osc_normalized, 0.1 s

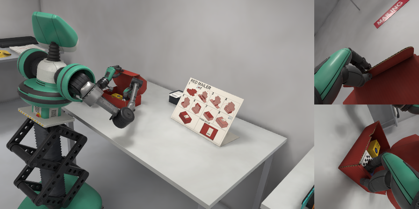R 538 -125 57, 39 1 -92, -1 100 1, 4, tips 17 37 125, 26 55 126, 9 56 124, -10 43 56, -22 42 50. L 581 13 233, 99 -1 -11, -11 -2 -99, 0, tips 14 -39 124, 24 -51 126, 3 -52 124, -10 -43 56, -22 -42 51. Base. Camera -749 -1347 858, 72 55 -42, 63 -77 6

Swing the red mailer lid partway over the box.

[0.000, 0.000, 0.000, 0.000, 0.000, 0.000, 0.89, 0.000, -0.013, 0.001, 0.001, 0.011, 0.001, 0.002, 0.008, 0.001, 0.000, 0.000, 0.000, 0.000, 0.000, 0.000, 0.000, 0.000, 0.000, 0.000, 0.000, 0.000, 1.00, 0.000, 0.012, 0.001, 0.000, -0.010, 0.001, 0.000, -0.009, 0.002, 0.000, 0.000, 0.000, 0.000, 0.000, 0.000, 0.000, 0.000, 0.000]
